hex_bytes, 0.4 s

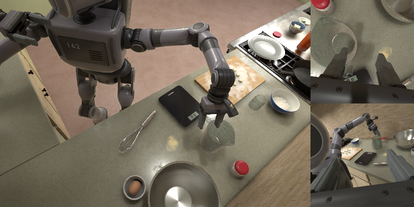R -385 457 580, 98 7 -20, -21 12 -97, 94. L 266 639 319, 3 94 -35, -99 -1 -12, 58. Camera 838, 7 84 53, 100 -8 0

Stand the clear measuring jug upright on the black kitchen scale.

8008008018018008000007C67638F889B7C07F5620
